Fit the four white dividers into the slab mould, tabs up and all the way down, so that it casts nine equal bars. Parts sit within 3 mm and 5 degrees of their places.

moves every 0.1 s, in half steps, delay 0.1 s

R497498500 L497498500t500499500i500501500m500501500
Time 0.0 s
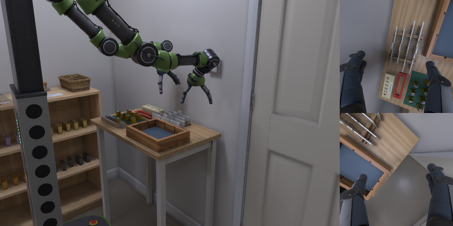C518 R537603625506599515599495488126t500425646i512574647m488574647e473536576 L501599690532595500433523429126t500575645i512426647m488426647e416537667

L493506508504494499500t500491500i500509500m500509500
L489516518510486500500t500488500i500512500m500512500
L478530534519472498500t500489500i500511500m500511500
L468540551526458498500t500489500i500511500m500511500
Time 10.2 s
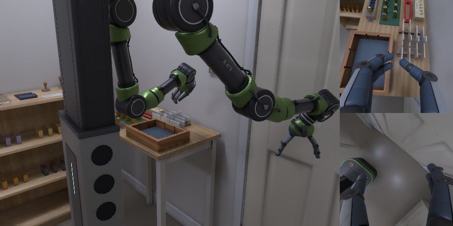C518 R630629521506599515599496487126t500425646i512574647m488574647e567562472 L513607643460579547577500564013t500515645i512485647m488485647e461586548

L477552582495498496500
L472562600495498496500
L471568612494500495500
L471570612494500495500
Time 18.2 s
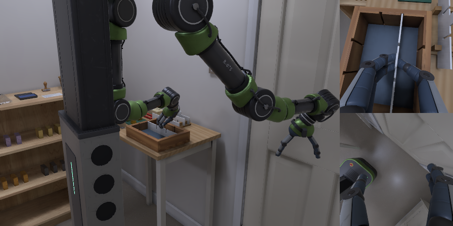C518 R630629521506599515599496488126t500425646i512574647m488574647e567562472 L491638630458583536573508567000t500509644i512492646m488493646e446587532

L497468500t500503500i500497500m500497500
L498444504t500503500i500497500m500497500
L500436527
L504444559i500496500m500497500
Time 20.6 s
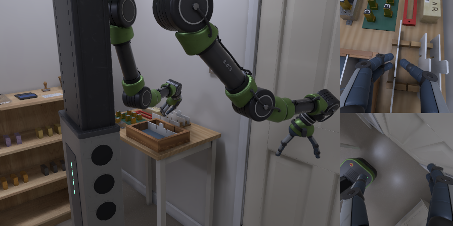C518 R630629521506599515599496487126t500425646i512574647m488574647e567562472 L496638675458582539574506567013t500516645i512486646m488485647e466582565

hold
hold
hold
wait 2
Lt500495500i500504500m500506500
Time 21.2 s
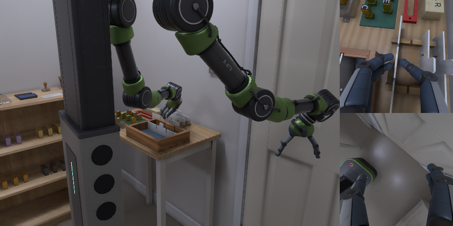C518 R630629521506599515599496487126t500425646i512574647m488574647e567562472 L496640675458582539574506567013t500516645i512486646m488485647e466582565

hold
L499500498t500495500i500504500
Lt500495500i500504500m500506499
Lt500495500i500504500m500506499
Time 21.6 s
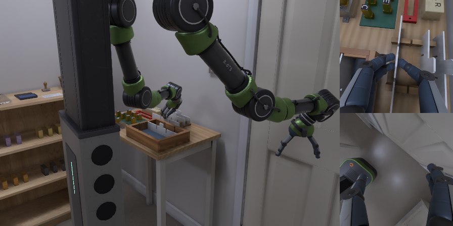C518 R630629521506599515599496487126t500425646i512574647m488574647e567562472 L496640675458582539574506567003t500510645i512490646m488491647e466582565

Lt500501500i500504500m500501500
Lt500499499i500501500m500502499
Lt500491496i500505498m500507497
L499498498t500482492i500510495m500513494
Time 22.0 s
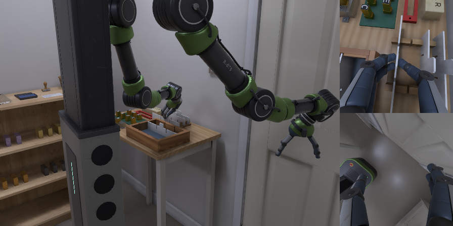C518 R630629521506599515599496487126t500425646i512574647m488574647e567562472 L496640675458582539574506567001t500510645i512492647m488492647e466582565

Lt500478489i500515493m500517492
Lt500480489i500515492
L499498498m500518491
hold
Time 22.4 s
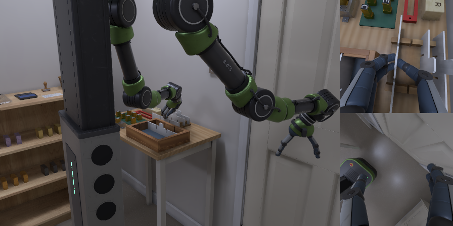C518 R630629521506599515599496487126t500425646i512574647m488574647e567562472 L496640675458582539574506567000t500507645i512492646m488492647e466582565

hold
L499496498
hold
L499482498
L499462498
L499432496
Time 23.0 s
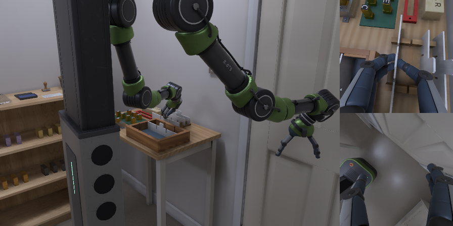C518 R630629521506599515599496488126t500425646i512574647m488574647e567562472 L496638675458582539574506567000t500507645i512492646m488492647e466582565

L497402492
L489398466
L477420425
L464454385498498501500
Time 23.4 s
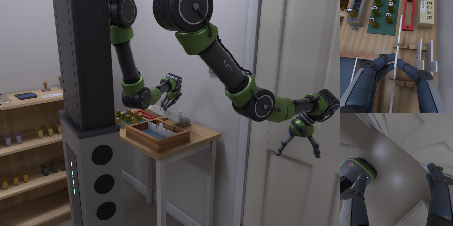C518 R630629521506599515599496487126t500425646i512574647m488574647e567562472 L495623672458582539574505567000t500507645i512492646m488492647e463584560

L457480362
L455494356498498501500
L454502355496498501500
L456504358
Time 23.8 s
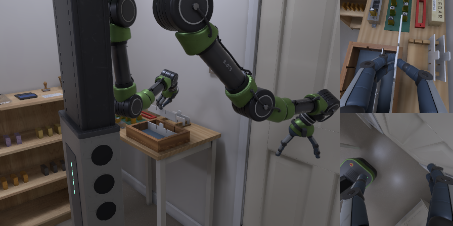C518 R630629521506599515599496487126t500425646i512574647m488574647e567562472 L488619648458582539574506568000t500507645i512492646m488492647e452587540

L457504365
L464504385498498501500
L471502412498498501500
L481500444
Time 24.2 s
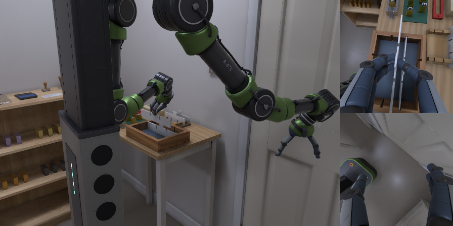C518 R630629521506599515599496488126t500425646i512574647m488574647e567562472 L482619626458583537573507568000t500507645i512492646m488492647e440585523

L490500473t500482490i500516492
hold
hold
hold
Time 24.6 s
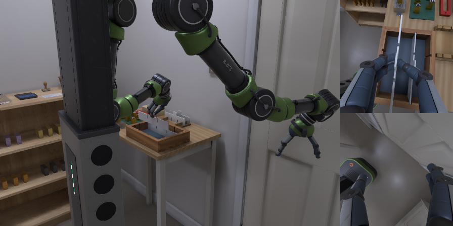C518 R630629521506599515599496488126t500425646i512574647m488574647e567562472 L480620621457583536573508568000t500507645i512492646m488492647e438584521

hold
L497514500497500500500
L497526500496502498500
L497532500
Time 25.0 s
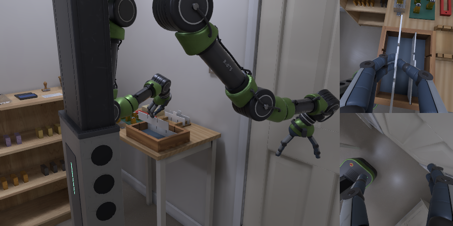C518 R630629521506599515599496487126t500425646i512574647m488574647e567562472 L480621621457583536573508568000t500507645i512492646m488492647e438585521

L497530500497502500500
L497526500
L497522500499500498500
L497516502
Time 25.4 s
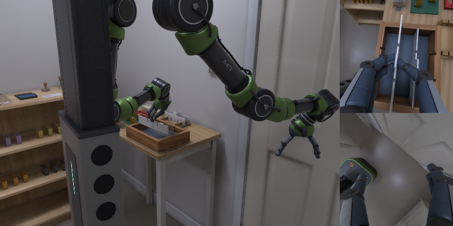C518 R630629521506599515599496487126t500425646i512574647m488574647e567562472 L480626621458584535573509567000t500507645i512492646m488492647e438584521

L495512504502500499500
L497508502501500502500
L499510498502500503500
L500514497505500504500
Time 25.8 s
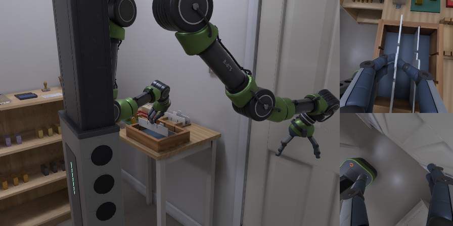C518 R630629521506599515599496487126t500425646i512574647m488574647e567562472 L480629621458584535573509567000t500507645i512492646m488492647e438584521

L501520494505500504500
L499530496
L499538496
L499540498
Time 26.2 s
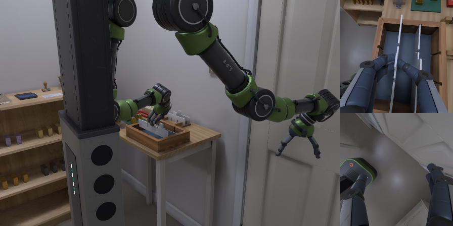C518 R630629521506599515599496487126t500425646i512574647m488574647e567562472 L480633621456582537573509568000t500507645i512492646m488492647e437584521

L499534498
L499522498
hold
hold
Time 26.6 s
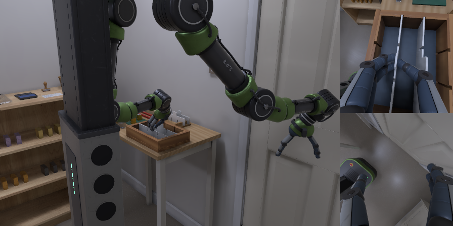C518 R630629521506599515599496487126t500425646i512574647m488574647e567562472 L480638621456582537573509568000t500507645i512492646m488492647e438584521

Lt500483491
hold
Lt500487494i500512495m500514494
Lt500495498i500504498m500505498
L497500500t500501500i500499500m500499500
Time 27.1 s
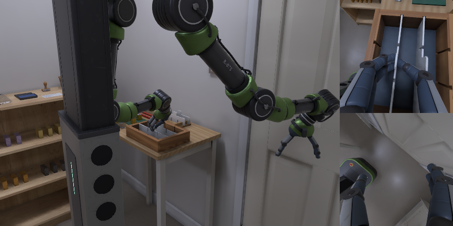C518 R630629521506599515599496487126t500425646i512574647m488574647e567562472 L480638621456582537573509568000t500508645i512492646m488492647e438584521

L497496500t500502500i500498500m500498500
R497498500 L497490500t500503500i500497500m500497500
L497468500t500504500i500496500m500496500
L500444503t500505500i500495500m500495500
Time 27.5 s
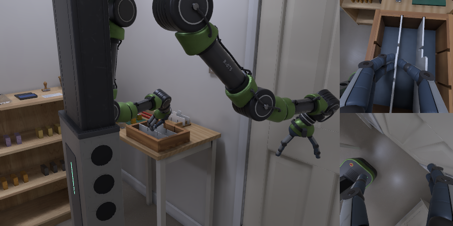C518 R630629521506599515599496487126t500425646i512574647m488574647e567562472 L480637621456582537573509568005t500511645i512488646m488489647e438584521

L512434526i500497500
L528442554
L545464587502500499500
L556488605
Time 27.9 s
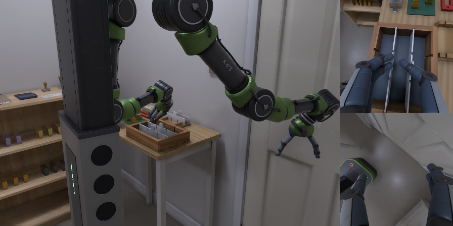C518 R630629521506599515599496487126t500425646i512574647m488574647e567562472 L484627629456582537573508568013t500515645i512486646m488485647e443586528

L560502617
L561506619
L560506617502502499500
L560506615t500501500
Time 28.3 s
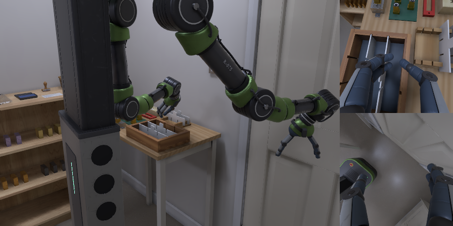C518 R630629521506599515599496487126t500425646i512574647m488574647e567562472 L495628650456582537573508568013t500515645i512486646m488485647e457586546

L562506616503502498500
L562506616
L561506619
L560506617
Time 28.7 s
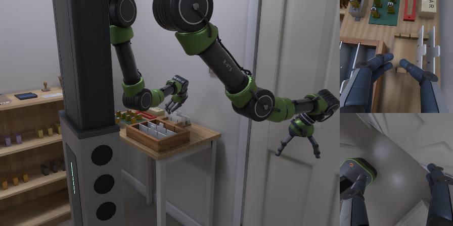C518 R630629521506599515599495487126t500425646i512574647m488574647e566562472 L506629672457582538573508567014t500516645i512486646m488485647e470581566

L557504610503500498500
L552504596
L541502575
L528500551
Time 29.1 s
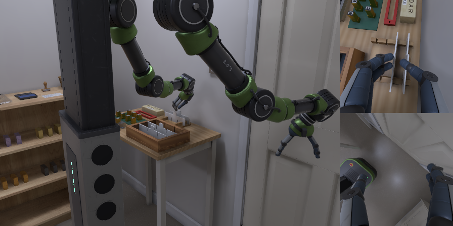C518 R630629521506599515599495487126t500425646i512574647m488574647e566562472 L515631690457581539573507568014t500516645i512486646m488485647e480570584

L515500526
hold
hold
hold
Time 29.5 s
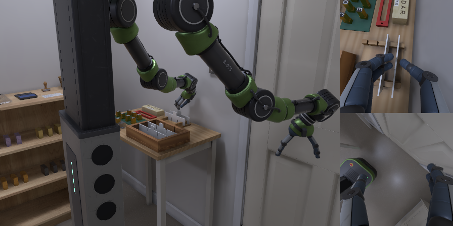C518 R630629521506599515599495487126t500425646i512574647m488574647e566562472 L518631694457582539573506568014t500516645i512486646m488485647e483566588

L498516497
L498534497
L498544497
L499540496
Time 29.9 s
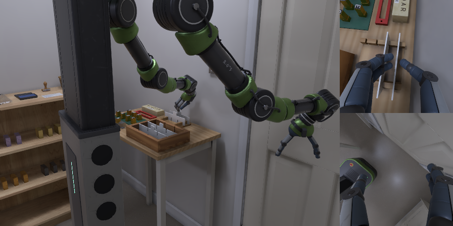C518 R630629521506599515599496487126t500425646i512574647m488574647e566562472 L517636694457582539573506568014t500516645i512486646m488485647e484565589

L499526496
hold
hold
hold
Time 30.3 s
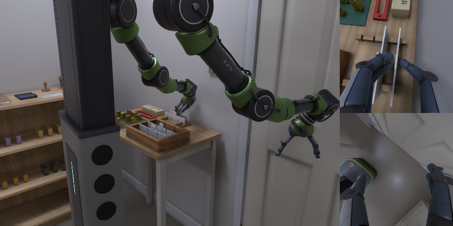C518 R630629521506599515599495487126t500425646i512574647m488574647e566562472 L518640694457582539574506568014t500516645i512486646m488485647e484564591

hold
hold
hold
L498494497
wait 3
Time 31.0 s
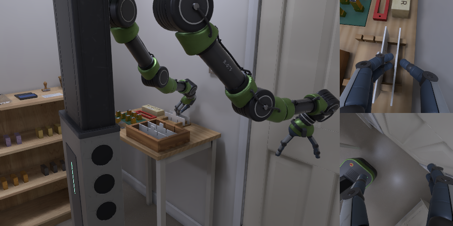C518 R630629521506599515599496487126t500425646i512574647m488574647e566562472 L517639694458582539574506568014t500516645i512486646m488485647e484564590

hold
L499498498t500496500i500504500m500506499
hold
L499498498t500496500i500504500
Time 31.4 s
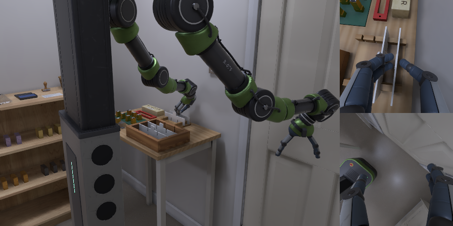C518 R630629521506599515599496488126t500425646i512574647m488574647e566562472 L517639694457582539574506568008t500514645i512488646m488489646e484564591

Lt500496500i500504500m500504500
Lt500496500i500504500m500504500
Lt500496500i500504500m500504500
Lt500501500i500505500m500499500
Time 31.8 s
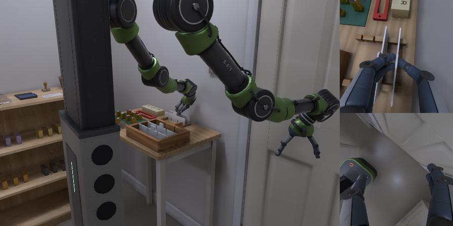C518 R630629521506599515599496487126t500425646i512574647m488574647e566562472 L518639694457582539574506567001t500510646i512492647m488492647e484564591

Lt500496498i500503499m500503499
Lt500488494i500508496m500509496
Lt500480490i500512493m500515493
Lt500480489i500514492m500515492
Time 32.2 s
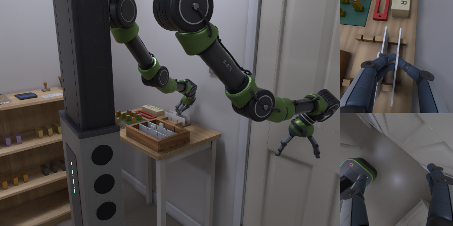C518 R630629521506599515599496488126t500425646i512574647m488574647e566562472 L518640694457582539574506568000t500509644i512493646m488493646e484564591

L498498497t500481490i500515493m500515493
hold
L498496497i500515493
hold
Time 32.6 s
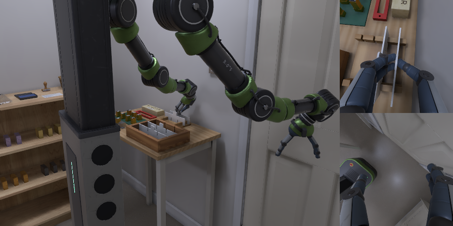C518 R630629521506599515599495487126t500425646i512574647m488574647e566562472 L517640694457582539574506568000t500508644i512493646m488493646e484564591

L498494497
L499482496
L499462496
L498432497
L496402495500502500500
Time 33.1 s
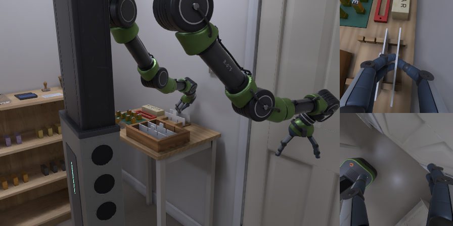C518 R630629521506599515599496487126t500425646i512574647m488574647e566562472 L517634693458582539574506568000t500508644i512493646m488493646e483566588

L486398481500514500500
L466420451500534500500
L444454422500554500500
L430478403501568502500
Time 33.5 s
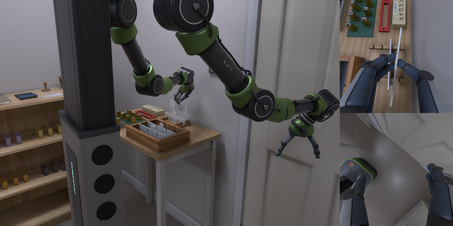C518 R630629521506599515599496488126t500425646i512574647m488574647e566562472 L513620687465582546584506554000t500508644i512493646m488493646e474576577

L424492395503576500500
L422500391503580500500
L423502393503580500500
L424502395501580502500
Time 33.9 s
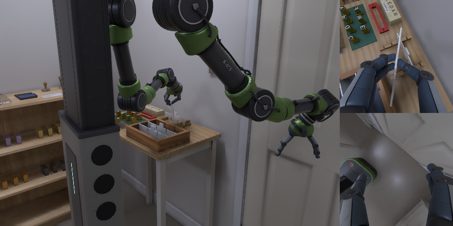C518 R630629521506599515599496488126t500425646i512574647m488574647e566562472 L500619669490581558599506510000t500508644i512493646m488493646e458585555

L426502393501580502500
L424502395501580502500
L426504398503576500500
L430502405500572500500t500483491m500516492
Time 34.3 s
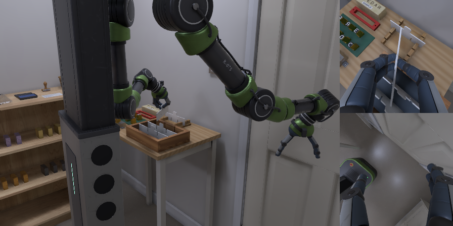C518 R630629521506599515599496488126t500425646i512574647m488574647e567562472 L488619650517580558592507462000t500508644i512493646m488493646e452587540

L439502415500562500500
L449502428500552500500
L459504445500540500500
L471504462498530501500
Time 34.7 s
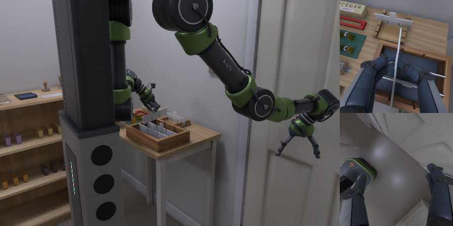C518 R630629521506599515599496487126t500425646i512574647m488574647e567562472 L479619637536579550574508434000t500508644i512493646m488493646e452587535

L480504477498518501500
hold
hold
L498500497498500501500
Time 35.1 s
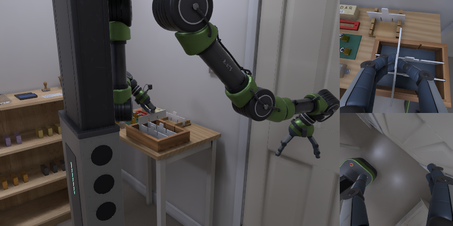C518 R630629521506599515599496487126t500425646i512574647m488574647e567562472 L477619634540579546569508428000t500508644i512493646m488493646e452587536

hold
L499498498
L497506500
L497522500
